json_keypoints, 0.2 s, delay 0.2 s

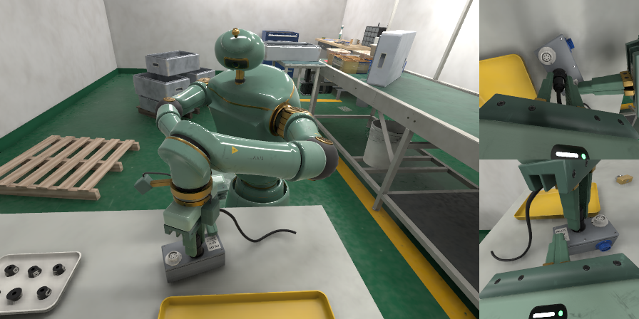R 590 356 59, 37 84 -40, 92 -40 -1, 0. L 644 372 71, 1 0 -100, -90 -45 -1, 24. Camera 821 660 466, -61 -60 -52, -72 69 4
{"right": {"points": [546.4, 255.1, 106.2, 581.3, 360.1, 58.8, 599.6, 352.1, 58.7]}, "left": {"points": [642.6, 372.4, 190.8, 624.3, 362.5, 70.6, 663.4, 381.9, 71.0]}}

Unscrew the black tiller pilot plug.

{"right": {"points": [546.8, 256.5, 101.6, 581.4, 360.8, 52.3, 599.7, 352.7, 52.1]}, "left": {"points": [643.3, 373.7, 189.2, 640.5, 354.3, 69.3, 648.7, 391.5, 69.1]}}
